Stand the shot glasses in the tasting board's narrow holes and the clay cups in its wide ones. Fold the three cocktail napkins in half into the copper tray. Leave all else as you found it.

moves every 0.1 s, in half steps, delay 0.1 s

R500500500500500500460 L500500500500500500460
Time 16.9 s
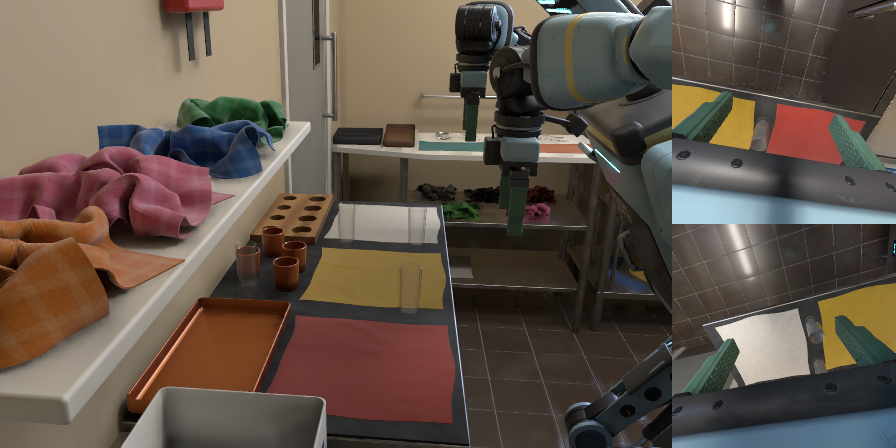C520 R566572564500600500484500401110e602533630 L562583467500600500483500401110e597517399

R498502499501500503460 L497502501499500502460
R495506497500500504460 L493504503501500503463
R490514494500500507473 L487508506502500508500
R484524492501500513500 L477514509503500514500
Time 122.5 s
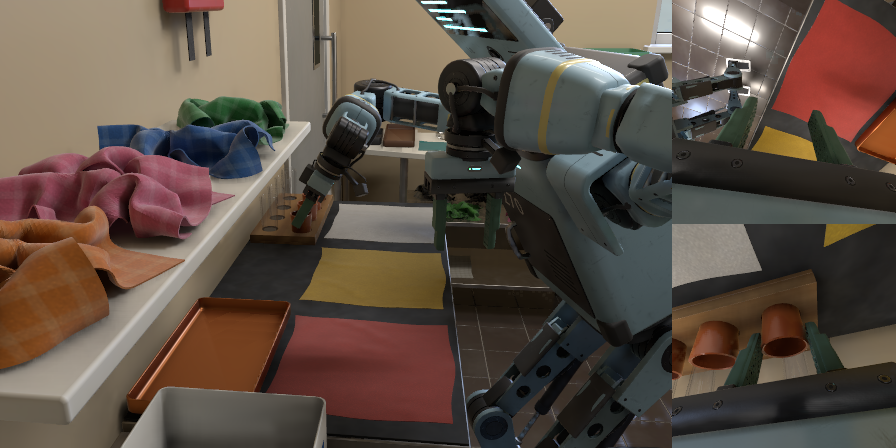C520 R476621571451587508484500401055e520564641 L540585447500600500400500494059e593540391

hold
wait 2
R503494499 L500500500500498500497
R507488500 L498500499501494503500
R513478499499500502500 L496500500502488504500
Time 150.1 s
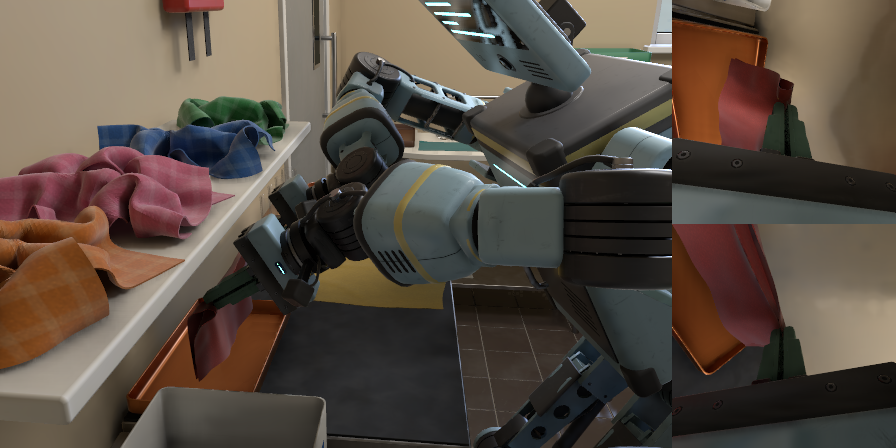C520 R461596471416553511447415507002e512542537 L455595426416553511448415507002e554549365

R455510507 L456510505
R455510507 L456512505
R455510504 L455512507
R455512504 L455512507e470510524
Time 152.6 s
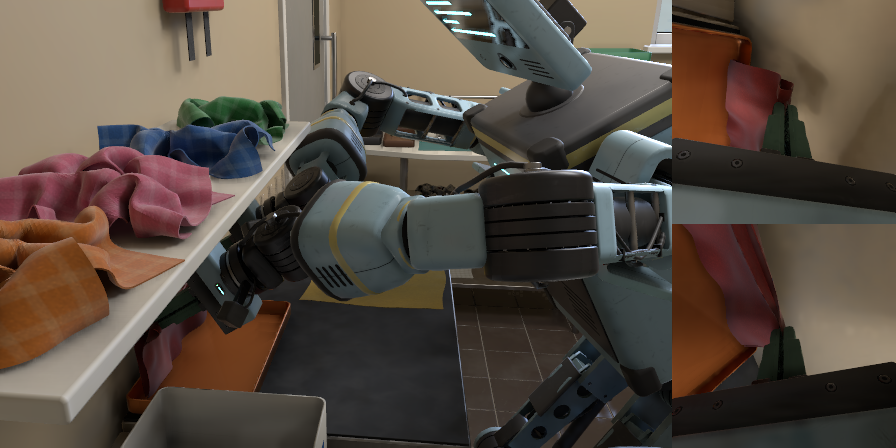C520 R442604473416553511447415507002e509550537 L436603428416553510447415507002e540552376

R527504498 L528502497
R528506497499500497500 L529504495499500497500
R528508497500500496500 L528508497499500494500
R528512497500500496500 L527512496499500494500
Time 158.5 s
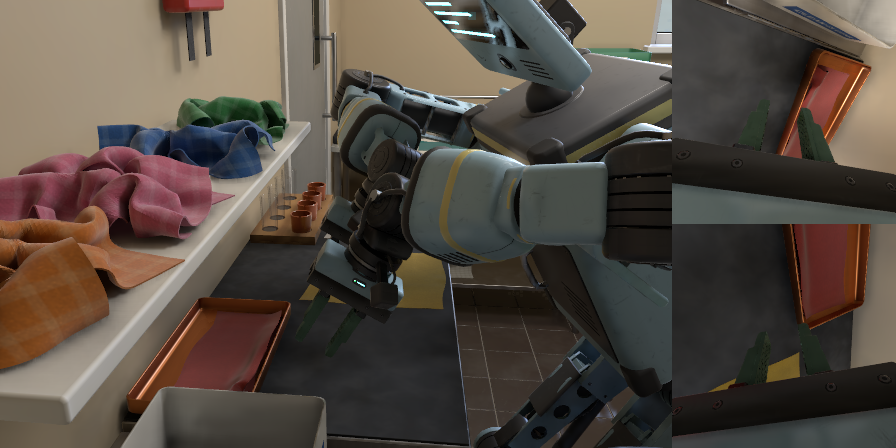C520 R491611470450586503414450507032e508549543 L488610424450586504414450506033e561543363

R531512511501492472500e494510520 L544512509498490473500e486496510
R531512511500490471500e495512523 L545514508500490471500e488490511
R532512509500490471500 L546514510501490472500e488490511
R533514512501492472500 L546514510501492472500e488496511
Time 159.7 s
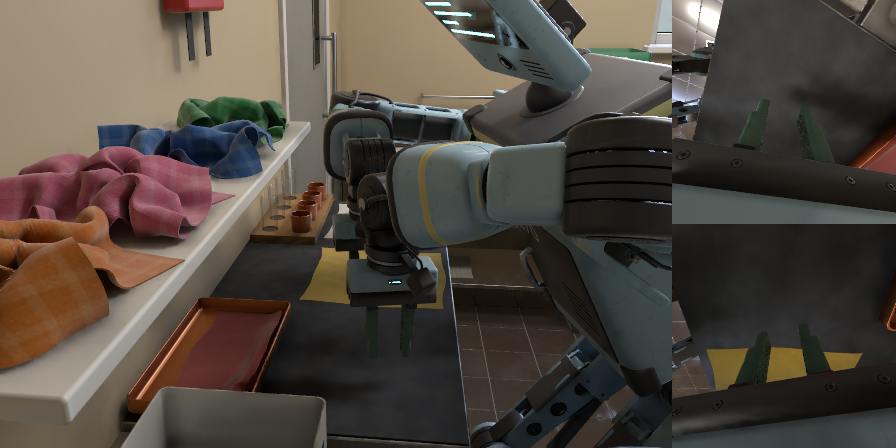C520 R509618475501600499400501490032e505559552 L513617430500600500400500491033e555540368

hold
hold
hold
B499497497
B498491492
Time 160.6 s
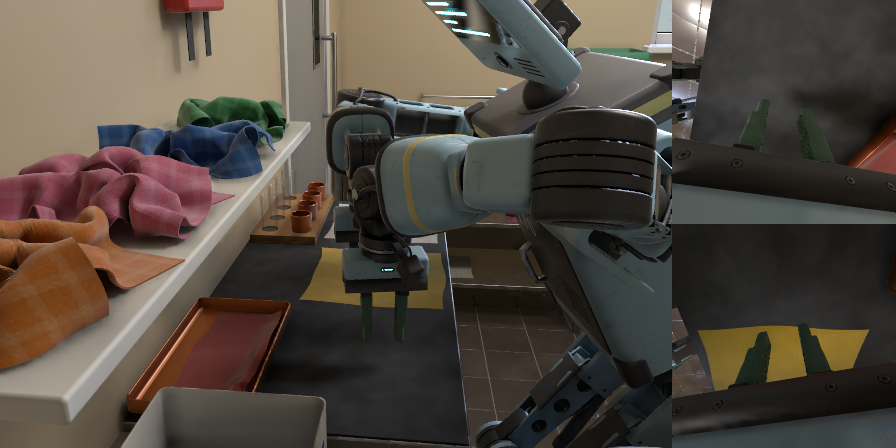C520 R509618485501600499400500494032e508559562 L512617440500600500400500494033e551540377

B491469472
B490467471
B490466470
B491466470
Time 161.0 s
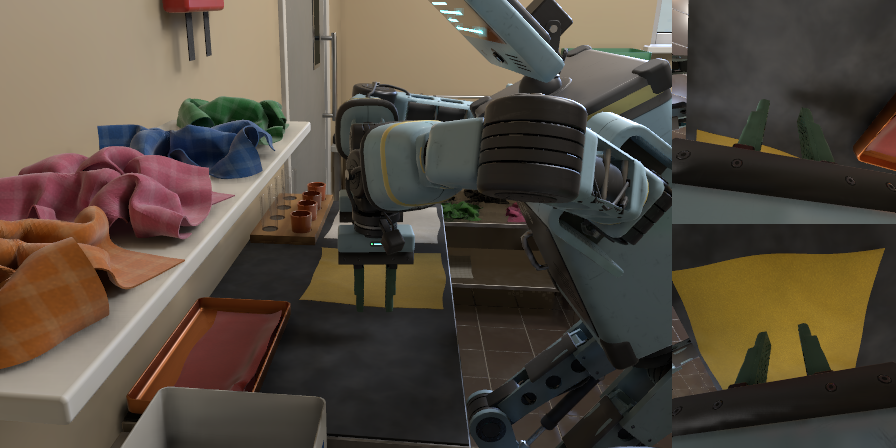C520 R512618511500600499400500504032e517559584 L511617465500600499400500503033e544540396

B491468472
B492471474
B493475478
B494479482
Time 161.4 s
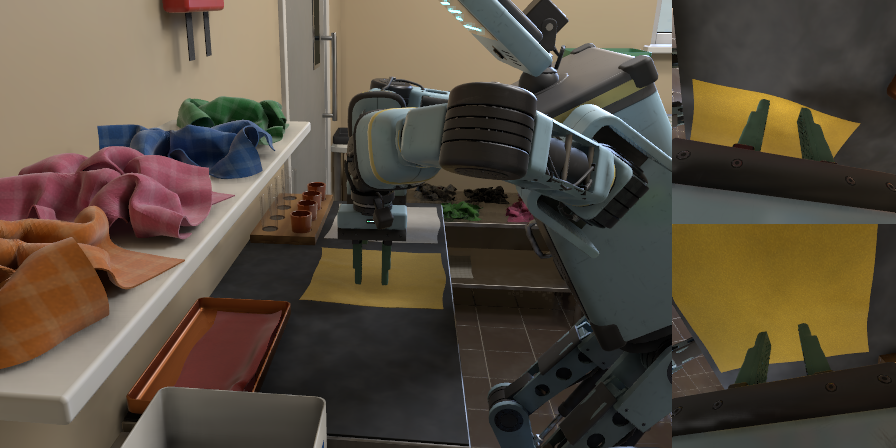C520 R517618534500600499401500512032e528560607 L511617488500600499401500512033e538540417

B496485486
B498491491
B499496497
hold
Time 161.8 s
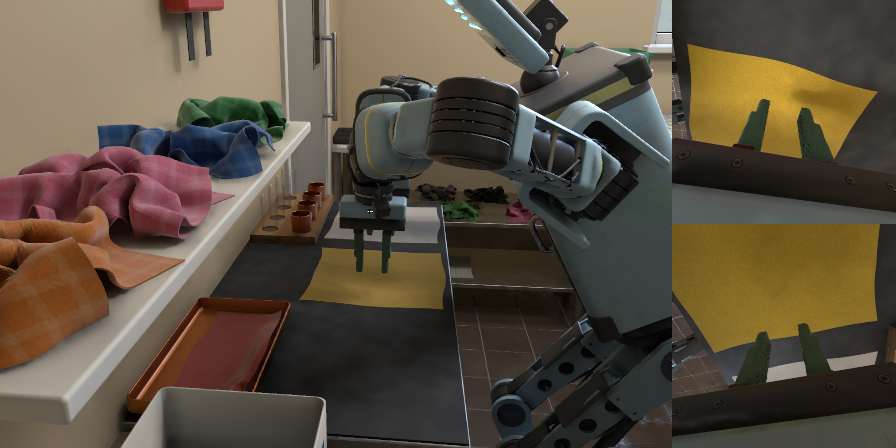C520 R519618543500600499401500516032e534559618 L512617498500600499401500515033e536540428

hold
hold
hold
R500508500 L500508500
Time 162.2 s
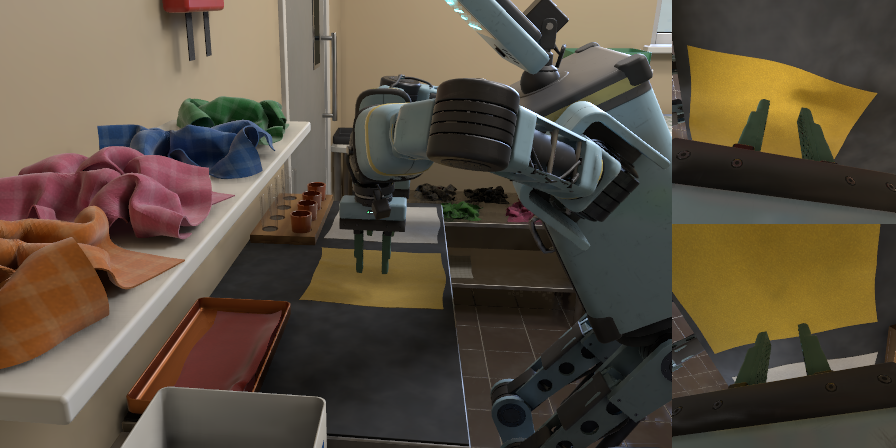C520 R519618543500600499401500516032e534559618 L512617497500600499401500515033e536540428

R500518500502498501500 L501518498
R498528499 L501526498
R498532499 L501530498
R500532500 L501532498
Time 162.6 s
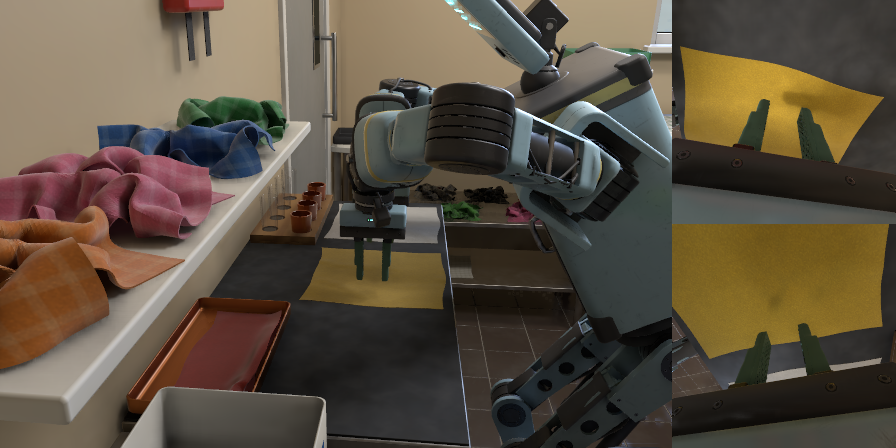C520 R519623543500600500401500515032e534561617 L512621497500600499401500515033e535541428

R500528500 L501530498
R500524500 L500524500
R500518500 L500518500
R500512500 L500512500
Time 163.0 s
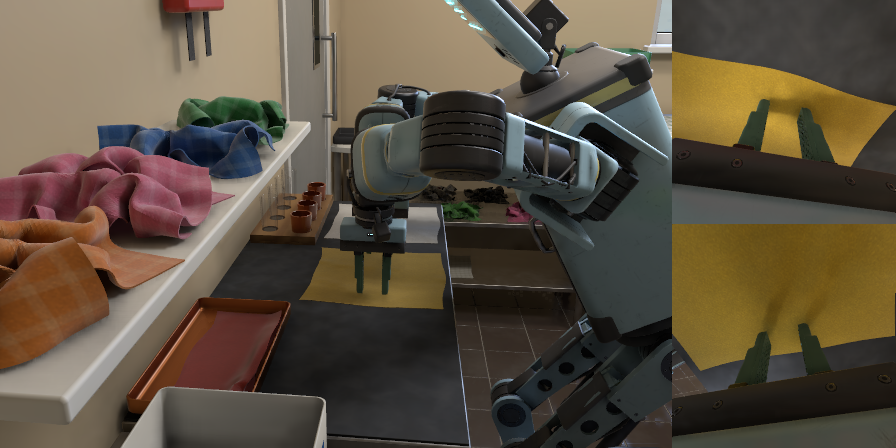C520 R519628543500600500401500515032e534565617 L512627497500600499401500515033e534543429

R500508500 L500508500
R500506500 L500506500
R500504500 L500504500
R500504500 L500504500
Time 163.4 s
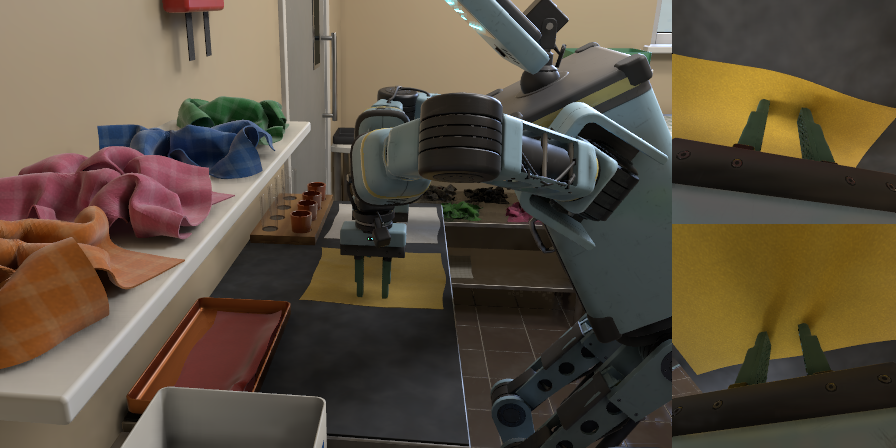C520 R519630543500600500401500515032e533566617 L512629497500600499401500515033e533544429

hold
hold
R500504500500500500493 L500504500500500500492
hold
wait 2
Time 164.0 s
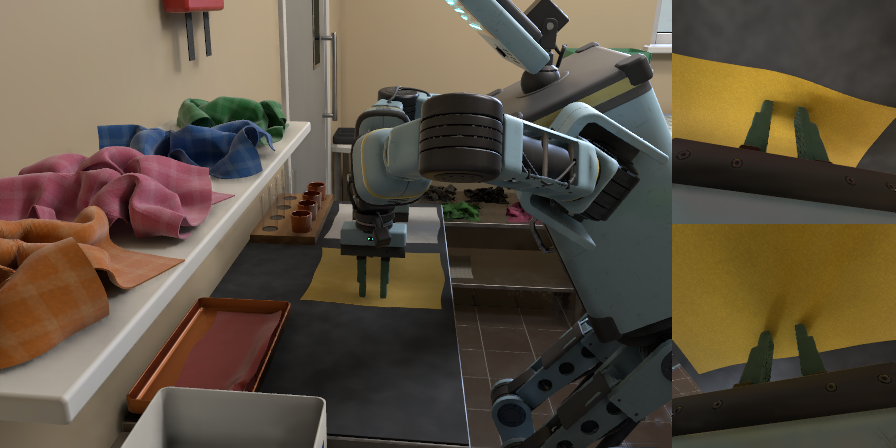C520 R519630543500600500401500515026e533566617 L512629497500600499401500515026e533544429

R498504499500500500495 L500504500500500500496
hold
hold
L497504501
R497504501500500500494 L497504501500498500493
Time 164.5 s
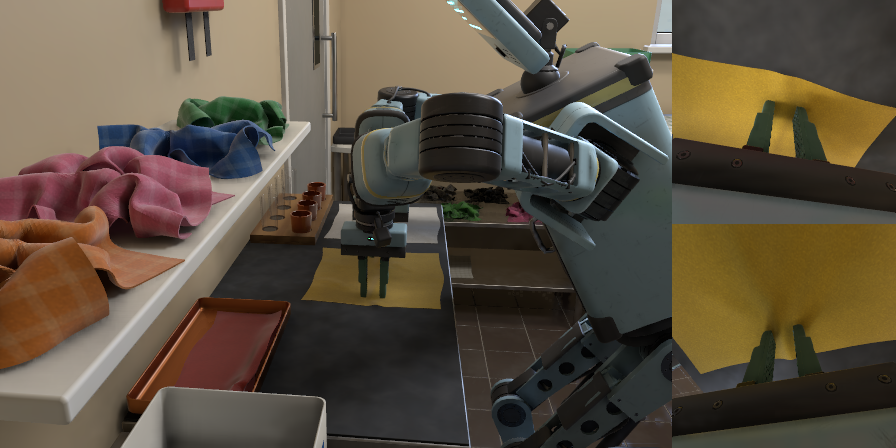C520 R519630543500600500401500515022e533566617 L513629497500600499401500515022e533544429

hold
hold
hold
R500504500500500500494 L498504499502500501495
hold
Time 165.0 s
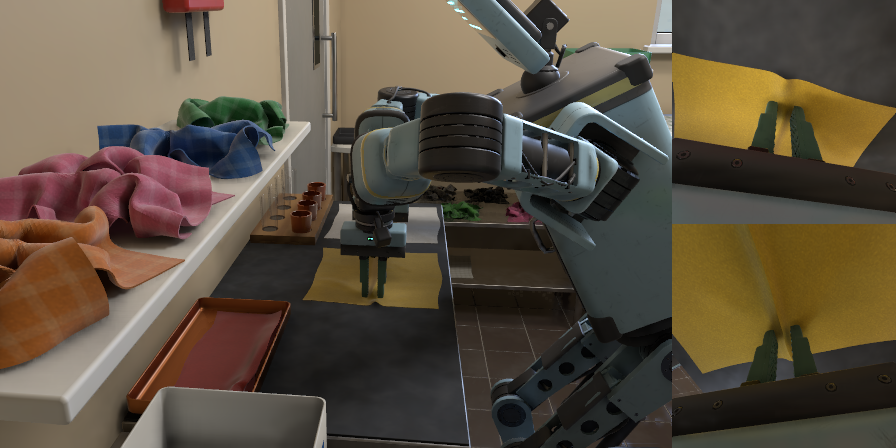C520 R519630543500600500401500515016e533566617 L512629497500600499401500515016e533544429

L498504499500500500500
hold
R497504501500500500494 L498504499500500500494
R497504501500500500494 L498504499500500500494
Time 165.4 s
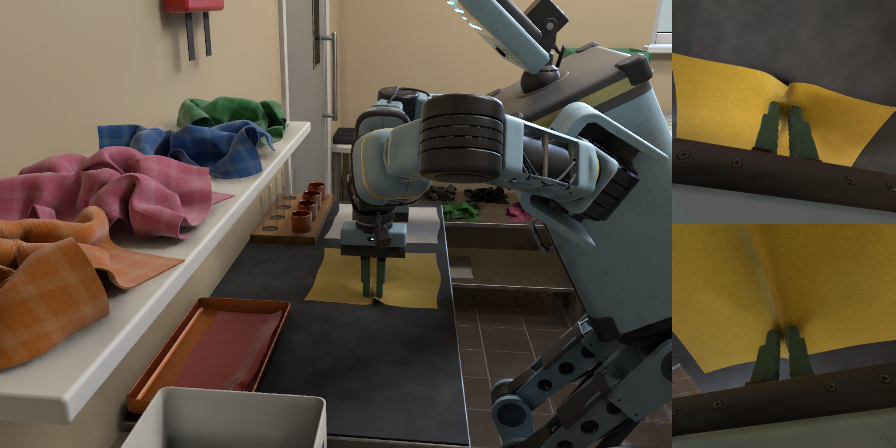C520 R519630542500600500401500515004e533566617 L512629497500600500401500515006e533544429

L500504500500500500495
hold
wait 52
R499498502 L498500499
R499492502 L498494499
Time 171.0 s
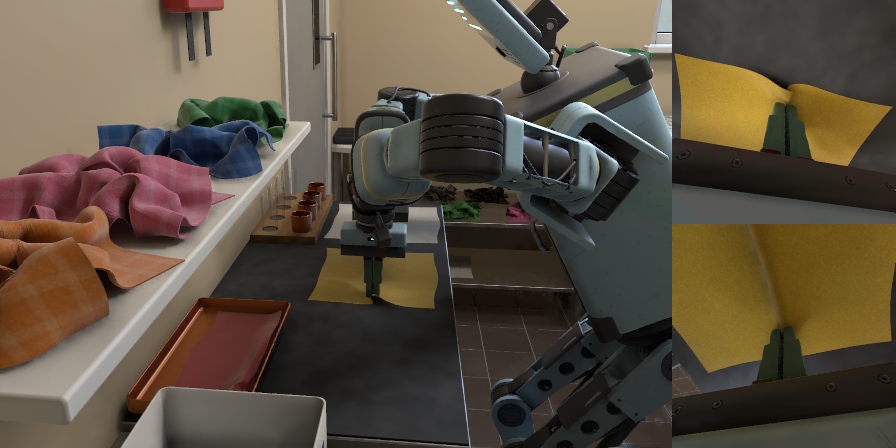C520 R519630542500600500401500515002e533566617 L512629497500600500401500515002e533544429

R498482499 L500482500
R500470500 L500470500
R503458499 L500460500
R500450500 L500452500498500499500e512486493
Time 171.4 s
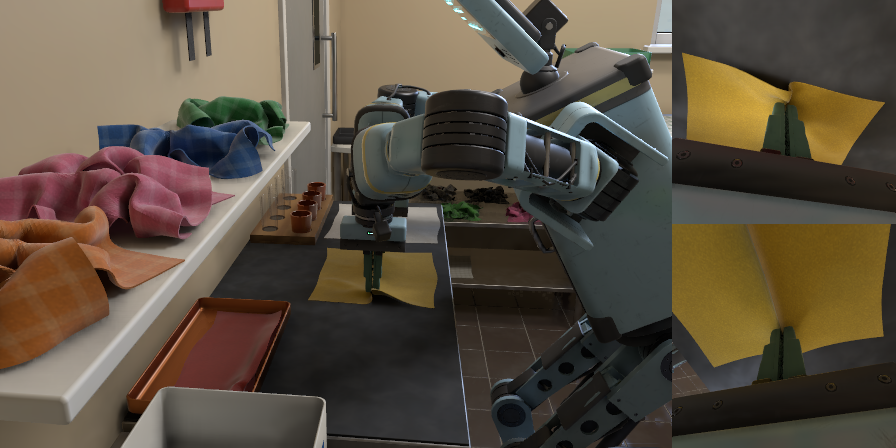C520 R519627543500600500401500515002e534564617 L512626497500600500401500515002e534543428

R500448500 L500448500
R500448500 L499448502
R502448501 L499448502
R500448500501500503500 L497448501501500503500
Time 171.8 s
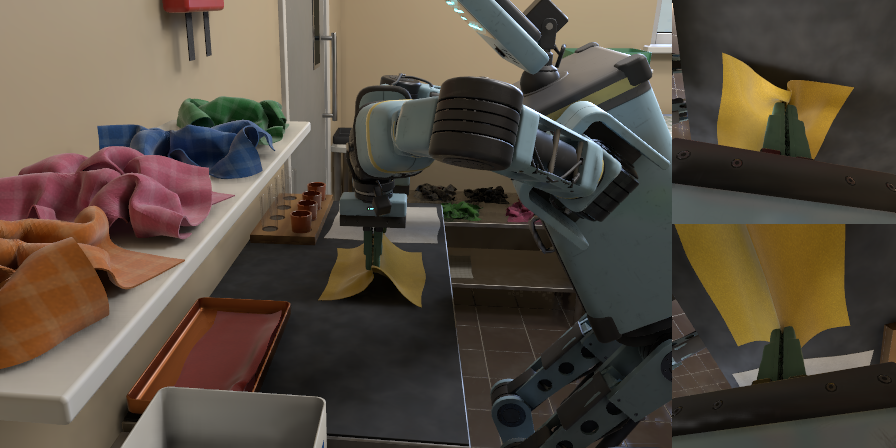C520 R519615543500600500401500515002e534558617 L512614497500600500401500515002e537539427

R496450500501502506500 L491448499501502506500
R492450497501504510500 L487450499501504510500
R488460497503504514500 L481460500501504513500
R485468497504506517500 L476470501503506518500
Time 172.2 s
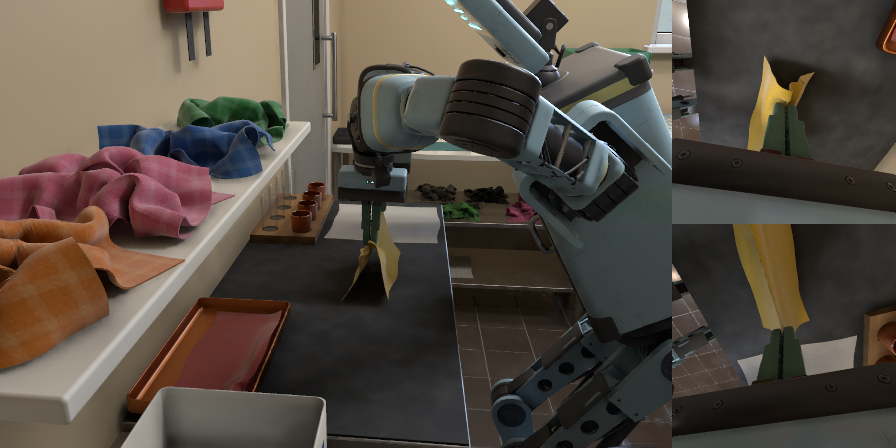C520 R518603542496600500401496516002e536552617 L511602497496600501401496516002e541534426

R483476496503506518500e508466491 L472476499504506519500
R483482496504506519500e508468491 L472480499504506519500
R483484496504506519500e506476490 L474484500504506519500
R482486498504506519500e505482489 L474486500504506519500
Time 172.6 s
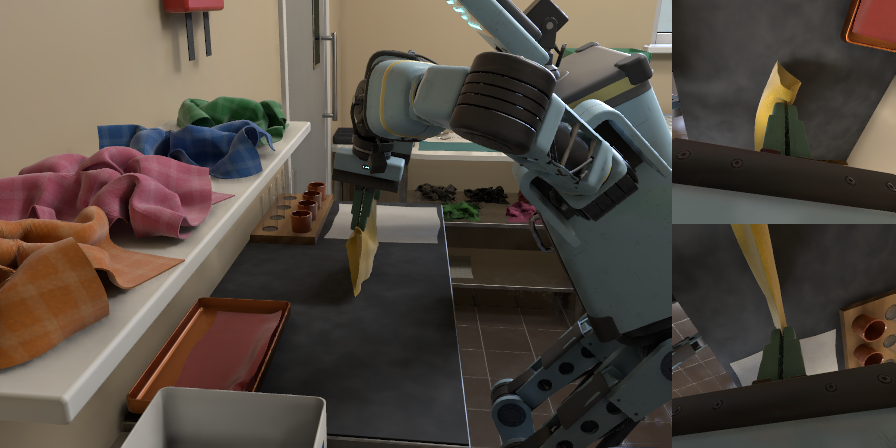C520 R515598542484599503403484520002e537545615 L506597497484599503403484520002e544533424

R483486496504506519500 L475484498504506519500
R483484496504506519500 L475486498504506519500
R483488496504506519500 L474490500504506519500
R483492496506506520500 L476492501504506519500e505516484
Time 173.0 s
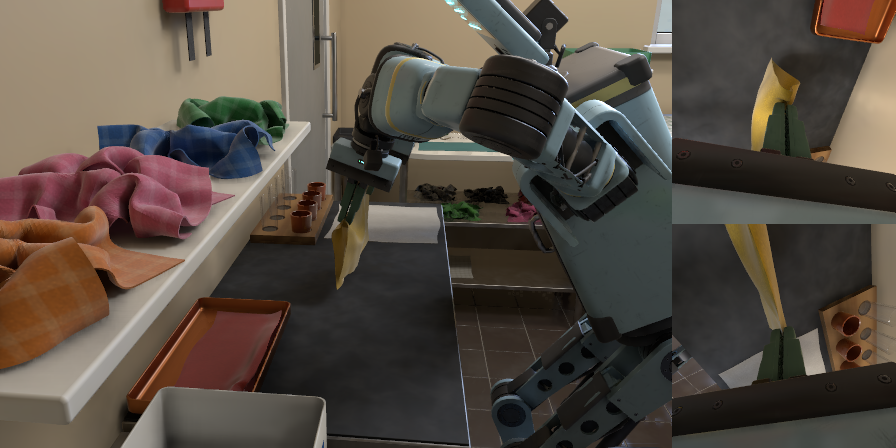C520 R511595541470595507408469523002e538541612 L500593497470595507408469523002e546534421

R483494496507506519500 L476494501507506519500e506518483
R483496496505506518500 L475496498507506519500e508516484
R482498498504506519500 L475498498507506519500
R484500499506504520500 L477500499507506519500
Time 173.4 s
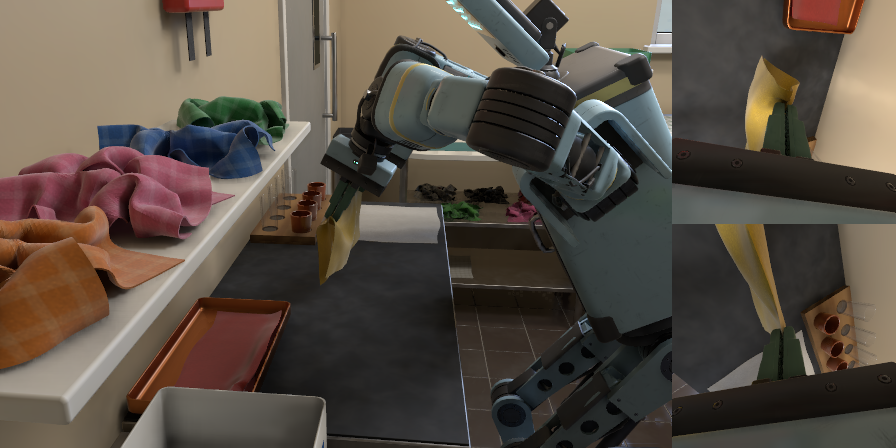C520 R507592540455588514416453526002e539537609 L493592497455589513415454526002e547537418

R483500496507504519500 L476500501504506519500
R483500496507506519500 L477500499505504518500
R483500496507506519500 L477500499507504519500
R485500497505506518500 L477500499507506519500
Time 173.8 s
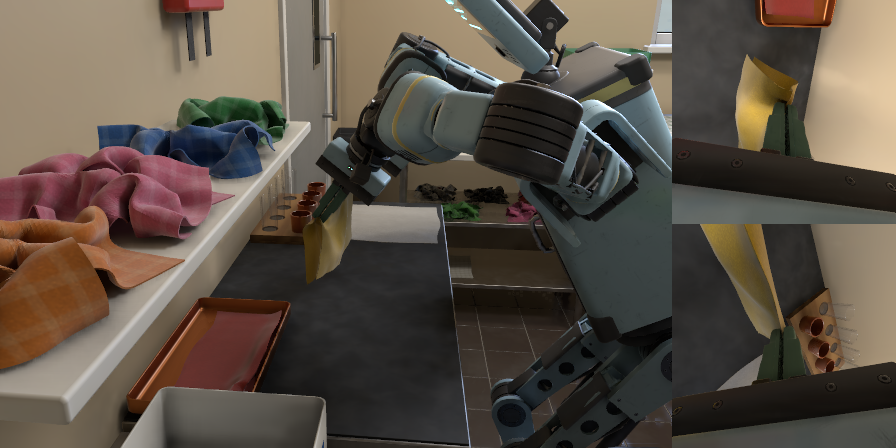C520 R503593540444580520424440527002e540536604 L488592497444581519424441527002e549540415

R488500497505504515500 L478500500506506516500
R489500498504504512500 L484500499504504512500
R492498497503502509500 L490500501503502509500
R496500500 L494500501
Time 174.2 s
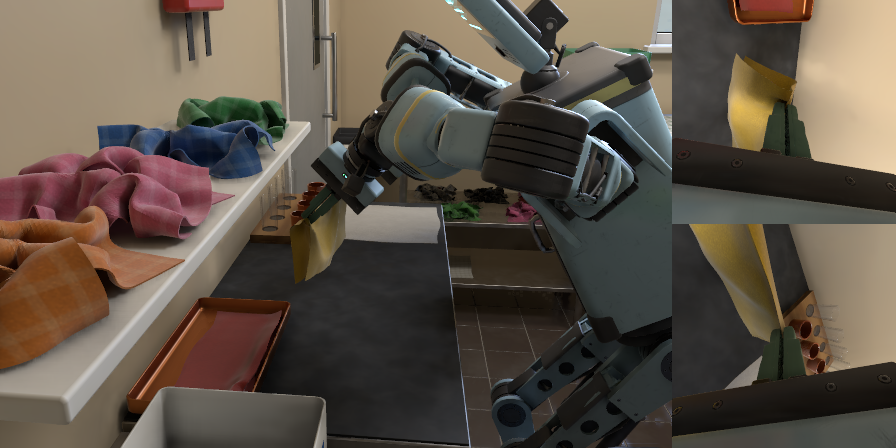C520 R500593539436573524432432527002e540535600 L484592497437573524432432527002e550544413

R497500501
L498500499
hold
hold
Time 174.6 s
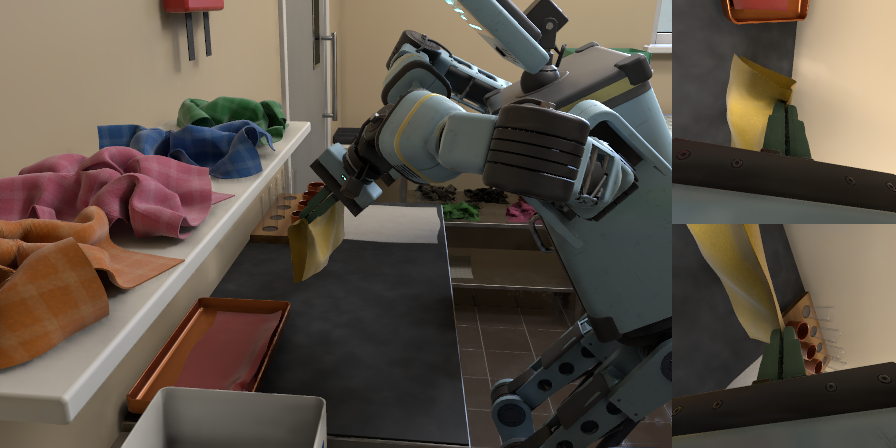C520 R499592539434571526434429526002e540535599 L483592497435571526434430527002e550545412

hold
hold
hold
B501503502
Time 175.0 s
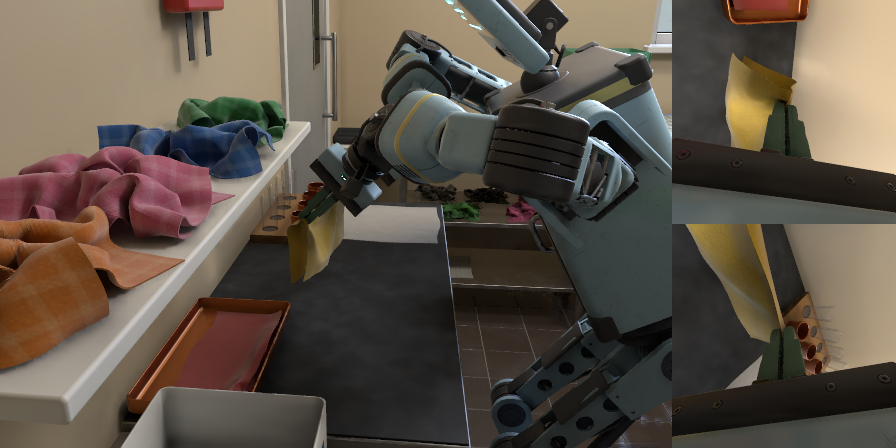C520 R499592539434571526434429526002e540535599 L483592497435571526434430527002e550545412

B502508506
B503514512
B504519517
B506525521
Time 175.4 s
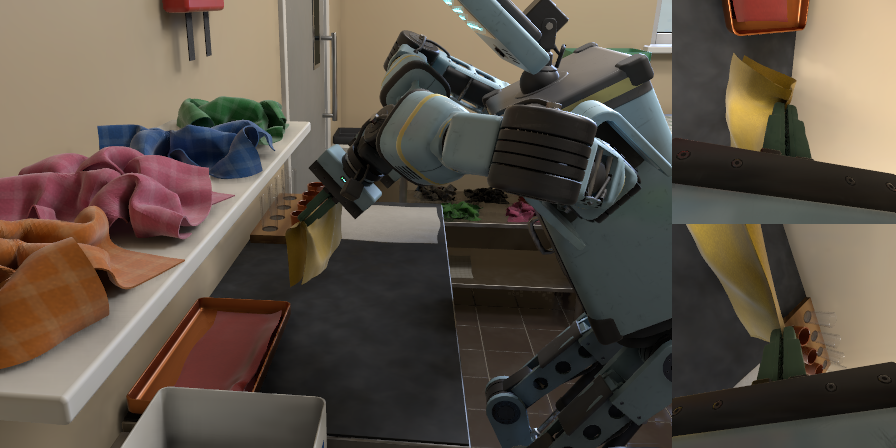C520 R498592534434571524434430525002e538535594 L482592491434571524433430525002e551544408

B507529524
B507532526
B507534528
B508535529
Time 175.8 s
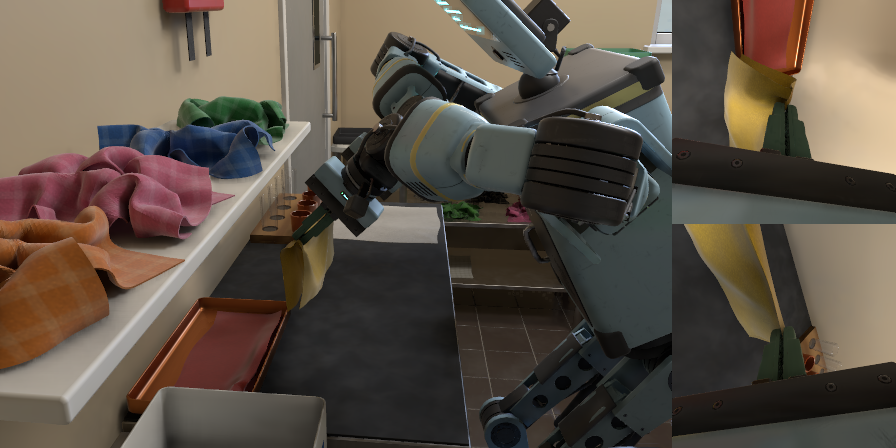C520 R494593513432571519432430520002e529535576 L481592469433571520432430521002e556545391

B508534529
B507532528
B506530526
B506527523
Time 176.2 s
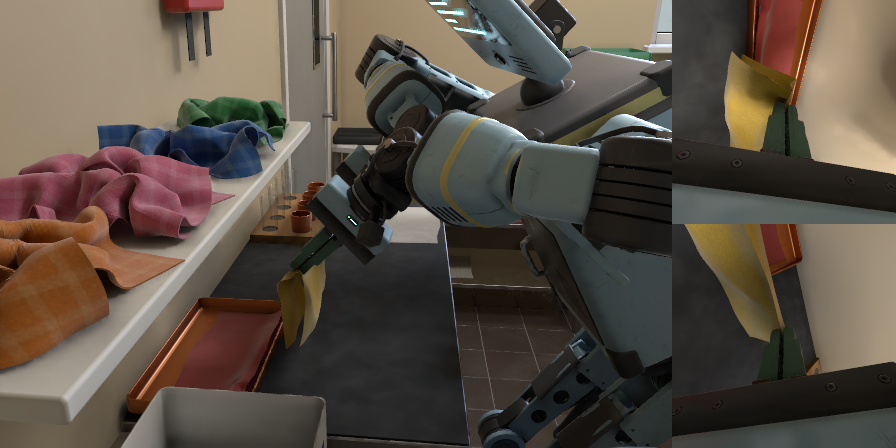C520 R491593487431571513430430514002e521535553 L482592442431571514430430514002e564545371

B505522519
B504517514
B503511509
hold
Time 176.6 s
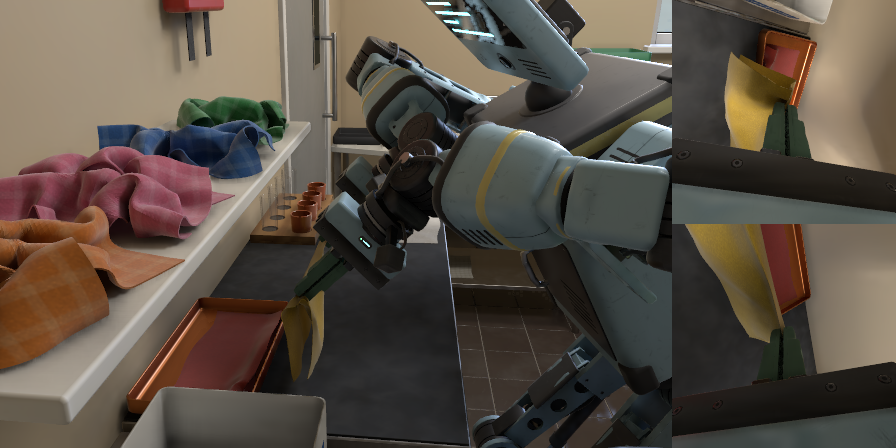C520 R491593469430571509430429510002e516535537 L485592424430571510430430510002e570545358

hold
hold
hold
hold
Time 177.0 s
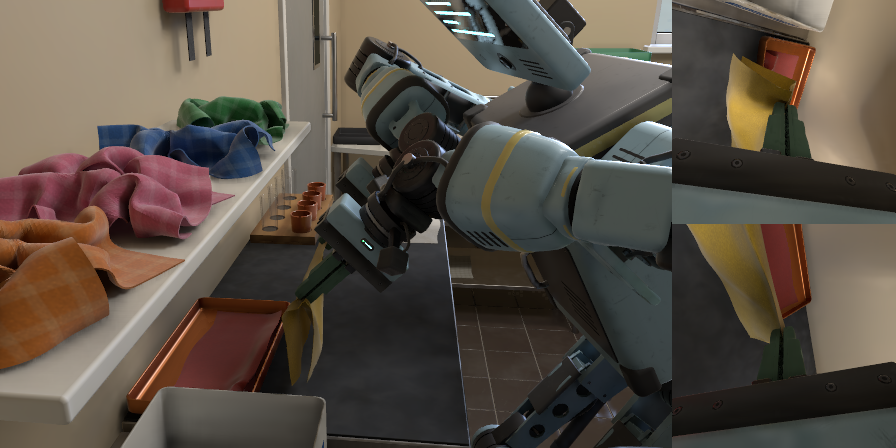C520 R491592468430571509430429510002e516535536 L485592423430571509429430510002e571545357

hold
hold
hold
hold
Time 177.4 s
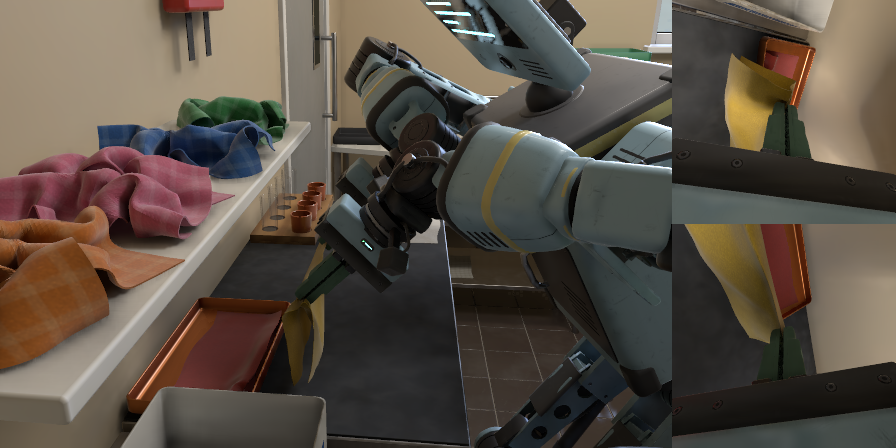C520 R491592468430571509430429509002e516535536 L485592422430571509429430510002e571545357

hold
hold
R497500501 L497500501501500503500
R490500501501500503500 L492498502
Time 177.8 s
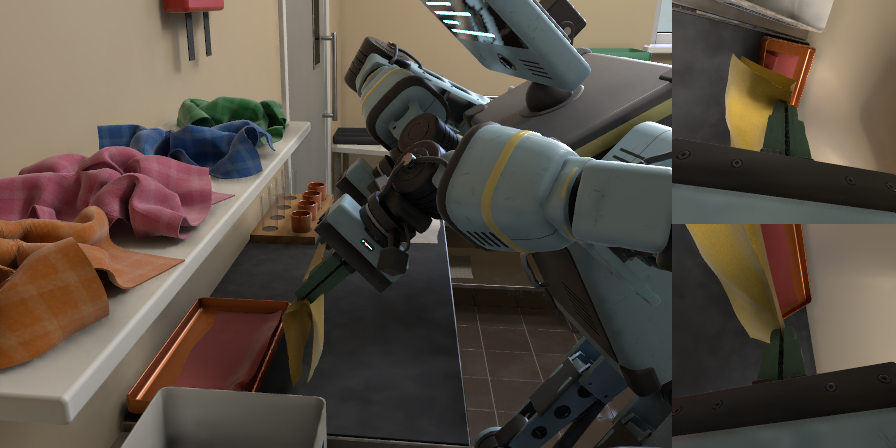C520 R491592468430571509430429509002e516535536 L485592422430571509430430510002e571545357

R482500503503500507500 L484498502501500506500
R475498503502500511500 L475498503502500511500
R465498503500500514500 L465498503503500514500
R459498505502500516500 L459498505502500516500
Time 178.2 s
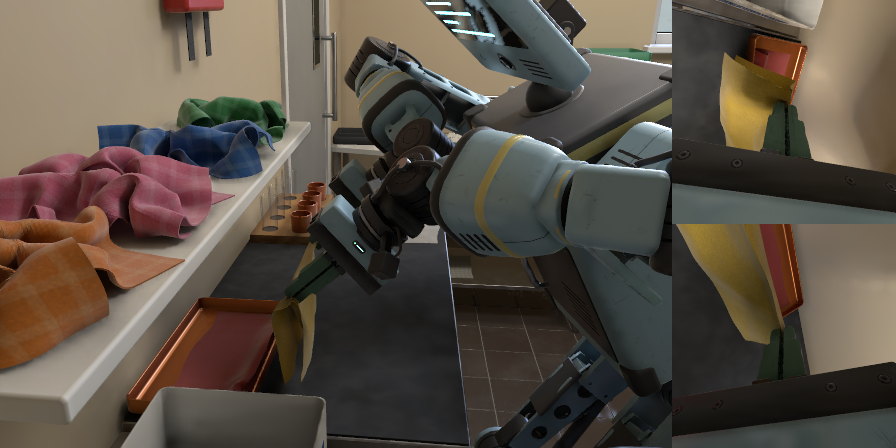C520 R486592468426566510434425509002e516535536 L480591423426567510434425509002e570545358

R456498505504500517500 L456498505503500518500
R456496505503500518500 L456498505503500518500
R455496504501500517500 L456498505503500518500
R455498504502500516500 L456498505501500517500
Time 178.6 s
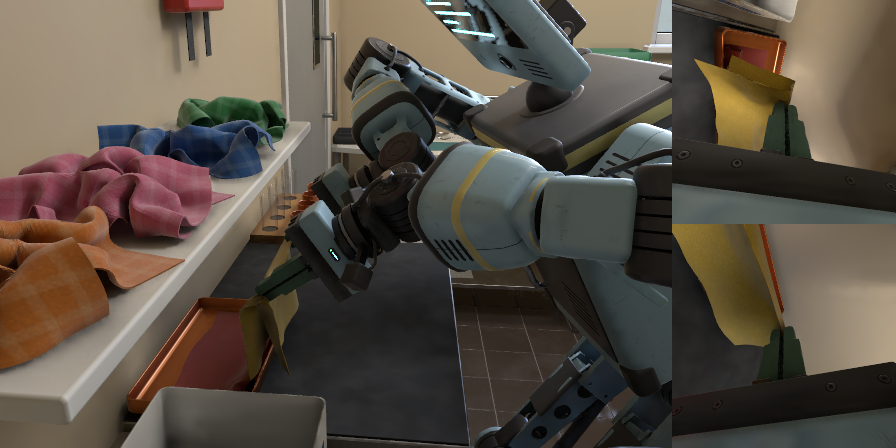C520 R478592469419557511443418507002e516535535 L472591424419558511443418508002e565546359

R456502505501500513500 L456500505501500513500
R456502505502500508500 L455502504502500508500
R455502507500500504500 L453504506501500506500e469510515
R455504507500500504500 L455504507
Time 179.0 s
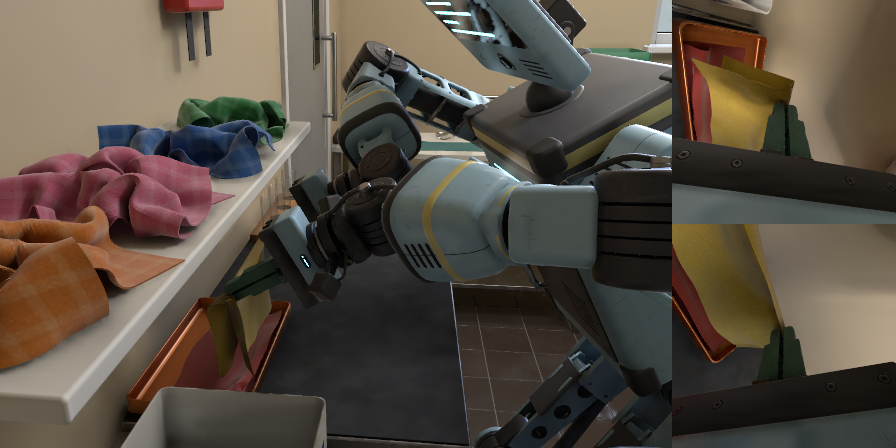C520 R466592470414549512451413506002e515537535 L461591425414549511451413506002e559547362

R455506504 L456504505501500503500
R456506505501498503500 L456504505
R456508505 L456508505501500503500
R455510507 L456510505
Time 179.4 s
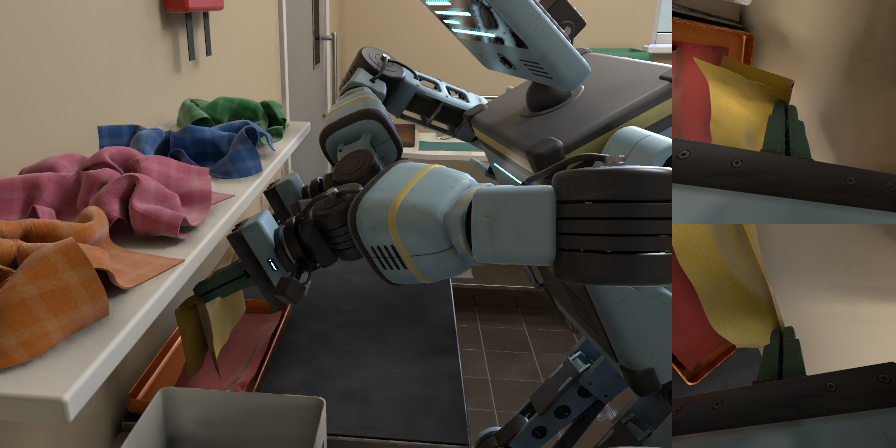C520 R456593472413547511453412506002e513540536 L451592427413548512453412506002e552548366

R455512507 L456512505
R456510505 L457514503
R457512503 L459514505
R459512505 L461514506e470512524
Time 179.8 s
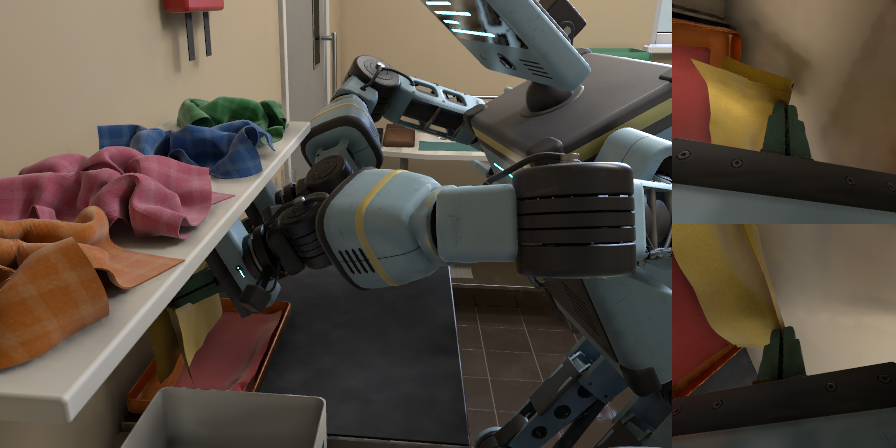C520 R446596473413547511453412506002e512543537 L441595428413547512453412506002e546549371

R469514504 L469514504e476514518
R482516503 L480516501e487512509
R493514500 L492512502e492510505
R498510499 L499508502e496506502
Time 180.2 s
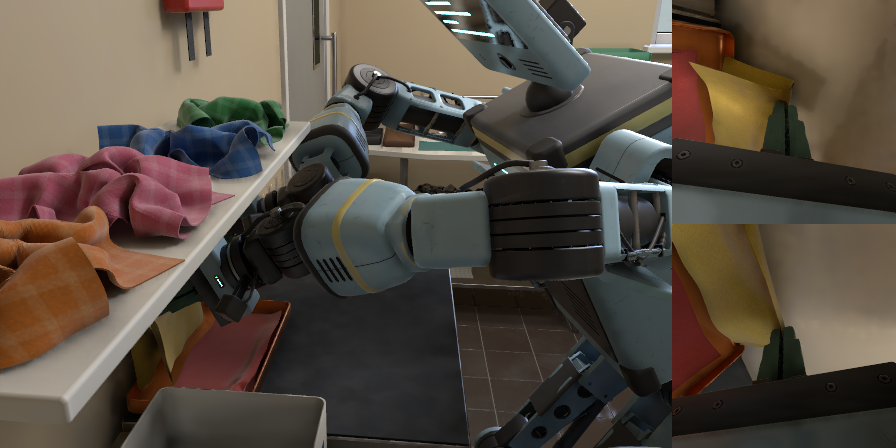C520 R441599474413547511453412506002e511547537 L435598428413547511453412506002e541551375

Re502498497 L500504500e498504499
hold
hold
hold
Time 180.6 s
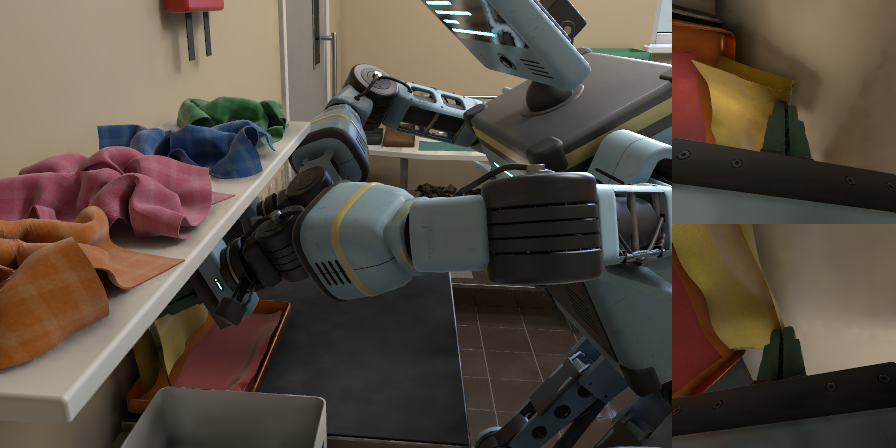C520 R441600474412547511453412506002e511547536 L435599429412547512453412506002e540552375

hold
hold
hold
R499498502
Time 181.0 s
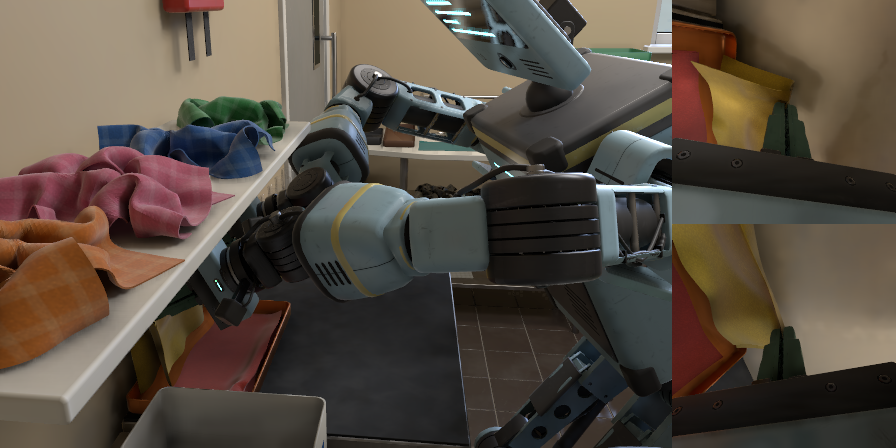C520 R441600474412547511453412506002e511547536 L435599429412547512453412506002e540552375

hold
hold
hold
hold
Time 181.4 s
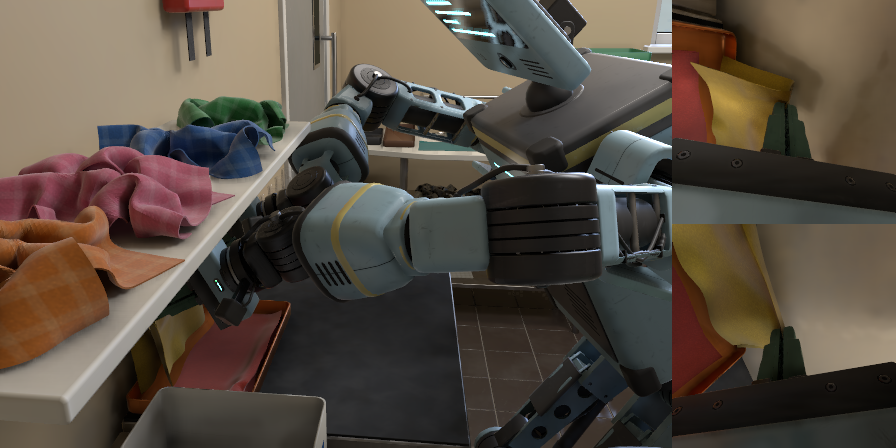C520 R440600474412547511453412506002e511547536 L435599429412547512453412506002e540552375

hold
hold
hold
hold
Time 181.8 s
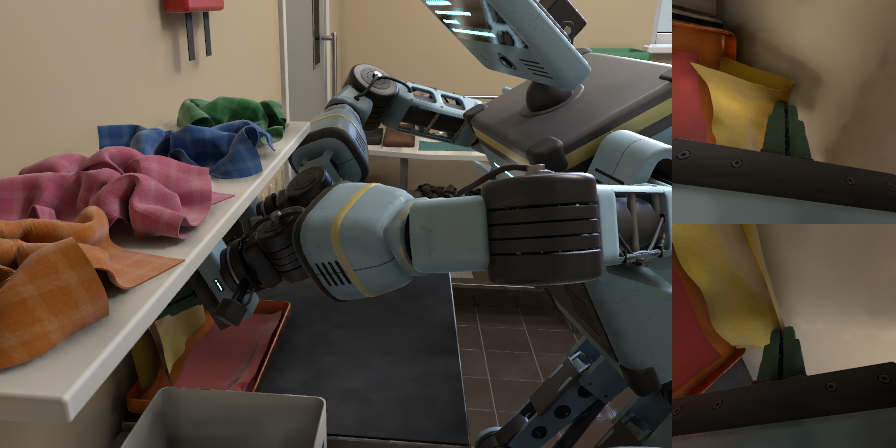C520 R440600474412547511453412506002e511547536 L435599429412547512453412506002e540552375

R502502501 L502500501
R504502500 L503500502498500499500
R506502499 L507500500
R511502498498502499500 L513502499
R518504497 L517502496499500497500
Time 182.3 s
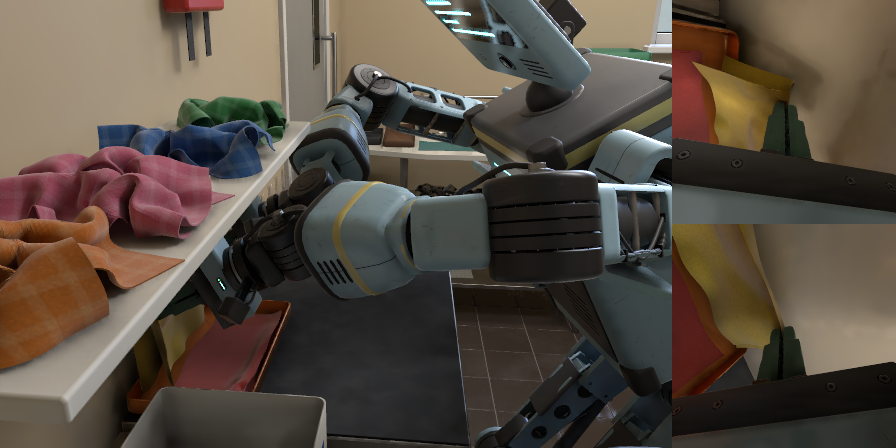C520 R441600474413547511453412506002e511547536 L436599429413548511453412506002e541552375

R527504496499500497500 L524504496
R533506497500500496500 L531506496499500497500
R533510497500500493500 L534510496499500494500
R531512496498500492500 L532512494498500492500
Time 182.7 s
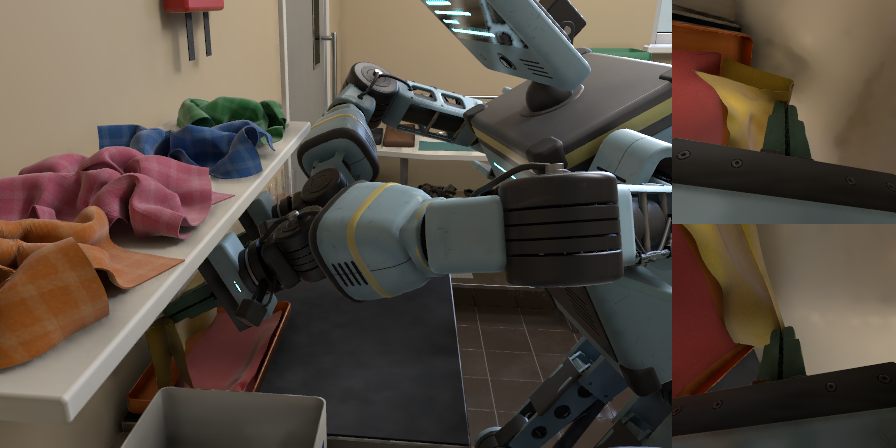C520 R448602473414550511451413507002e511546536 L442600428414550511451413507002e544551372

R531514496498500492500 L529514495498500492500
R529516495500500493500 L528516497501500491500
R524514496500500493500 L525514497500500493500
R518510497500500493500 L519510496499500494500
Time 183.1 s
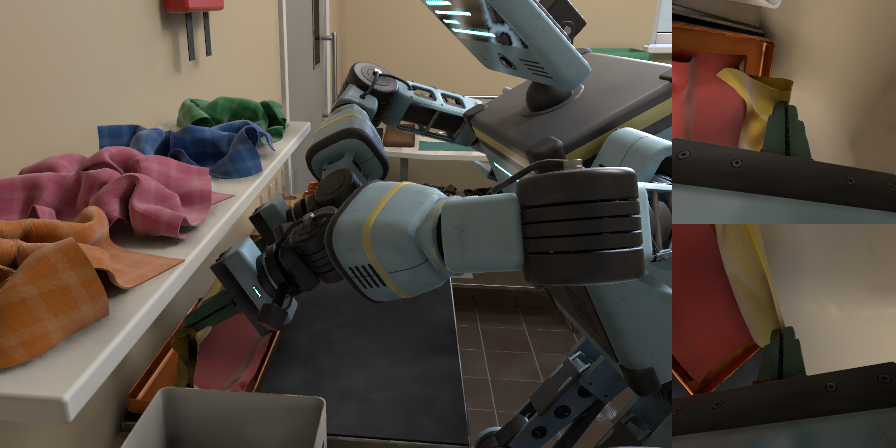C520 R454605472417555511446416507002e511546537 L448604427417555511446416507002e547550370

R513508499 L513508499499500494500
R508506498499500497500 L507506500
Le503506495
L501500498
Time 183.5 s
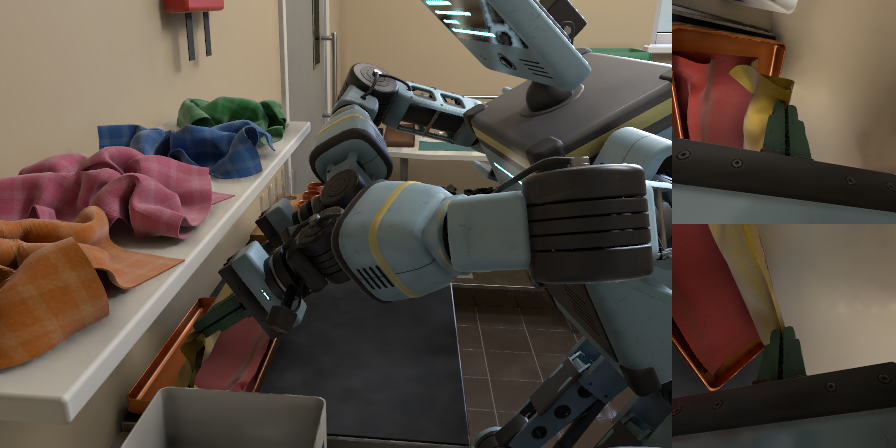C520 R457606472419557510443418508002e511547537 L451605427419557510443418508002e548549369

hold
hold
hold
hold
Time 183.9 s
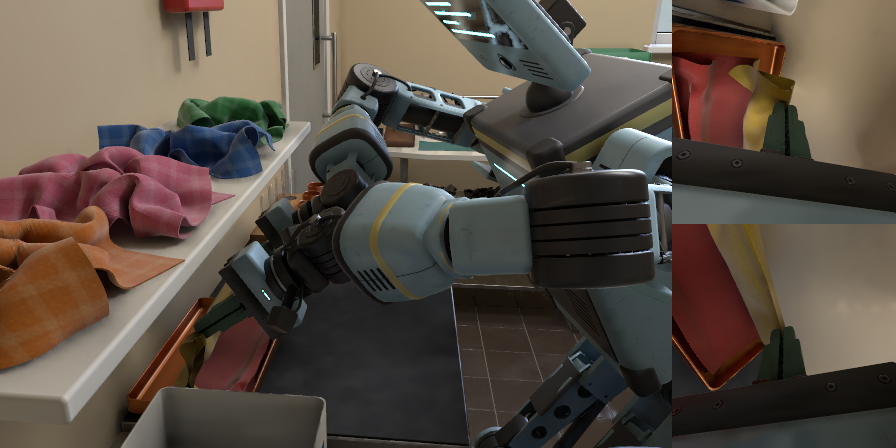C520 R457606472419557510443418508002e511547537 L451605426419557510443418508002e548550369

hold
hold
hold
R499498502 L497498501
R497494501 L494494501502500501500
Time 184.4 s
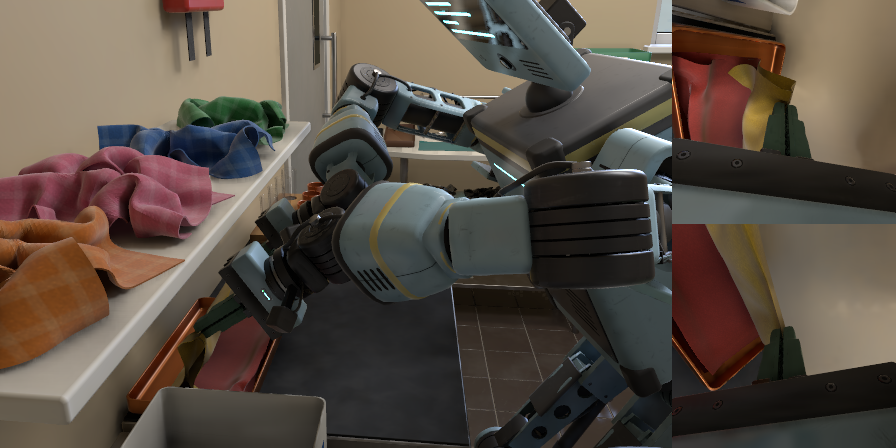C520 R457606472419557510443418508002e511547537 L451605426419557510443418508002e548550369

R494486501501500503500 L492488502502498504500
R490482501501500506500 L490482501501498506500
R486476503501500506500 L487476501501500506500
R483472504500500507500 L483472501500500507500
